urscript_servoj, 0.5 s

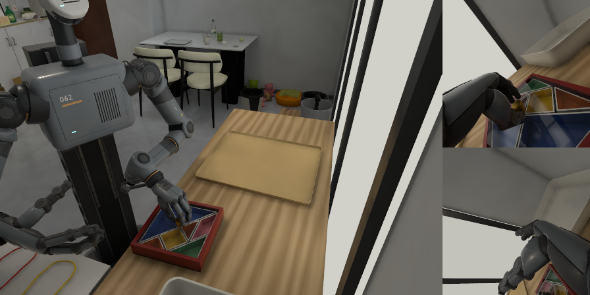R joints 8 35 11 101 -76 59 -125, 551 -195 373, 4 98 17, 92 3 -39, 96, tips 17 -13 122, 29 106 123, 6 107 125, -18 107 121. L joints 3 30 -60 119 -40 -82 84, 447 73 70, 35 5 -93, -90 -26 -35, 30, tips 17 -25 123, 26 -72 125, 6 -72 124, -13 -41 63. Torso joints 669. Base. Camera 1044 -256 766, -64 56 -54, 67 74 -2
servoj([0.1325, 0.6065, 0.1848, 1.7696, -1.3265, 1.0349, -2.1855]) # right
rq_move(0) # right
set_thumb([0.017, -0.013, 0.122]) # right
set_index([0.029, 0.106, 0.123]) # right
set_middle([0.006, 0.107, 0.125]) # right
set_ring([-0.018, 0.107, 0.121]) # right
servoj([0.0509, 0.5175, -1.0529, 2.0750, -0.6985, -1.4367, 1.4667]) # left
rq_move(176) # left
set_thumb([0.017, -0.025, 0.123]) # left
set_index([0.026, -0.072, 0.125]) # left
set_middle([0.006, -0.072, 0.124]) # left
set_ring([-0.013, -0.041, 0.063]) # left
set_torso([0.669])
set_base([0.000, 0.000, 0.0000])

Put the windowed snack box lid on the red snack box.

servoj([0.1326, 0.6073, 0.1856, 1.7708, -1.3263, 1.0351, -2.1839]) # right
servoj([0.0756, 0.5134, -1.0363, 2.2171, -0.6610, -1.5557, 1.3584]) # left
rq_move(130) # left
set_thumb([0.016, -0.015, 0.124]) # left
set_index([0.026, -0.076, 0.125]) # left
set_middle([0.006, -0.076, 0.124]) # left
set_ring([-0.013, -0.041, 0.066]) # left
set_base([0.000, 0.000, -0.0004])
